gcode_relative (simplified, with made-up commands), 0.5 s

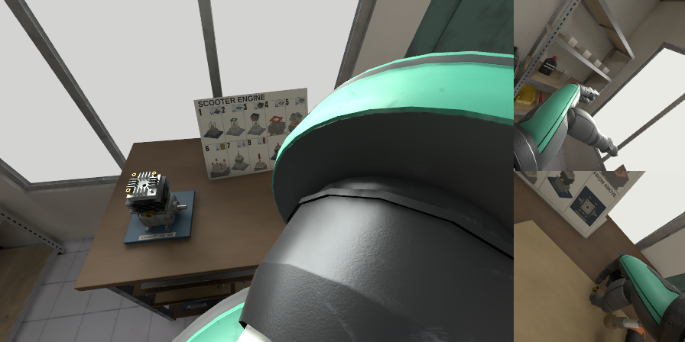R 90 -700 24, 1 -2 -100, 83 -56 1, 11, tips 15 28 124, 16 65 126, 6 43 74, -10 41 66, -22 39 59. L 402 388 519, 63 -77 -9, -78 -61 -14, 96, tips 15 12 123, 21 -106 124, 4 -106 125, -13 -107 122, -28 -104 102. Base. Head -54 48. Camera 47 -64 644, 39 -55 -74, -81 -58 0

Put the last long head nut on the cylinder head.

T1 G91 G1 X-0.4 Y2.1 Z5.3 A0.0 B0.0 C0.0 S3.6
T1 M100 (thumb) 0.0 5.6 -0.2
T1 M100 (index) 0.1 -6.4 0.0
